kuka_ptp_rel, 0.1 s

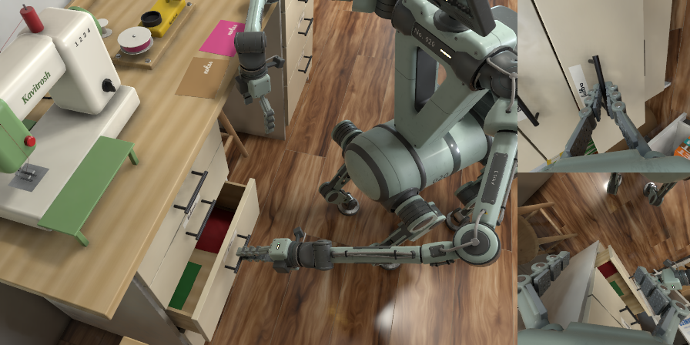R joints 92 42 -82 102 -86 99 -120, 534 -154 737, 0 0 -100, 0 100 0, 116. L joints 55 39 -86 76 104 -5 51, 718 85 499, 64 -61 -46, -33 32 -89, 9. Torso joints 154. Camera 842 606 1577, -21 -56 -80, -89 45 -8

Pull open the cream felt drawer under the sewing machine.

L: PTP_REL {A1 8.03, A2 2.45, A3 -12.65, A4 3.93, A5 -1.05, A6 5.01, A7 6.86}
L: GRIP(0.2)
